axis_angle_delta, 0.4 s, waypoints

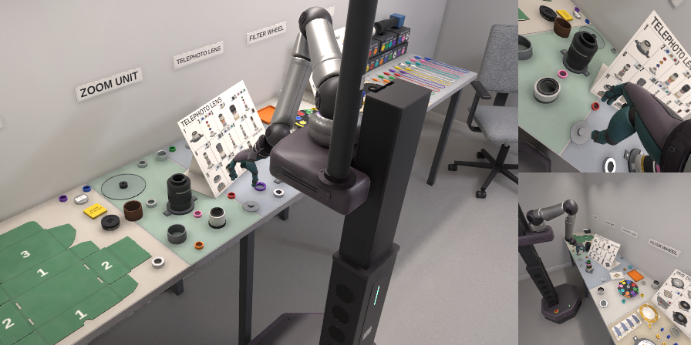R 388 3 110, 0 0 -100, 98 19 0, 64, tips 15 7 124, 23 86 126, 6 87 125, -10 40 66, -22 40 59. Base. Camera -536 944 1056, 55 -61 -57, -72 -69 3

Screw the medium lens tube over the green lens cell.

position: -0.7 13.1 -3.8; rotation: -0.01 0.00 1.00 9.2; gripper: 6.4; thumb: 0.0 0.0 0.0; index: 0.0 0.1 0.0; middle: 0.0 0.1 0.0; ring: 0.0 0.0 -0.1; little: 0.0 0.0 0.0
base: 0.0 0.0 0.0
